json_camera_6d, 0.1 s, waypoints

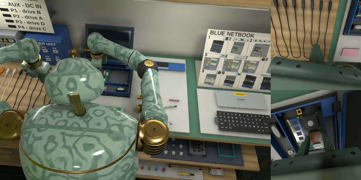R -192 -102 1277, -4 59 81, 8 -80 59, 37. L -427 -46 1109, -2 55 83, 97 22 -12, 0. Base. Camera 1842, 3 -60 -80
{"right": {"position": [-0.192, -0.102, 1.277], "rotation": [-0.996, -0.084, 0.015, 0.076, -0.802, 0.593], "gripper": 0.037}, "left": {"position": [-0.427, -0.046, 1.109], "rotation": [0.251, -0.806, 0.536, 0.968, 0.219, -0.124], "gripper": 0.000}, "base": [0.000, 0.000, 0.000]}

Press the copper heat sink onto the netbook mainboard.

{"right": {"position": [-0.192, -0.102, 1.277], "rotation": [-0.996, -0.088, 0.023, 0.085, -0.801, 0.592], "gripper": 0.035}, "left": {"position": [-0.427, -0.046, 1.109], "rotation": [0.251, -0.806, 0.536, 0.968, 0.219, -0.124], "gripper": 0.000}, "base": [0.000, 0.000, 0.000]}
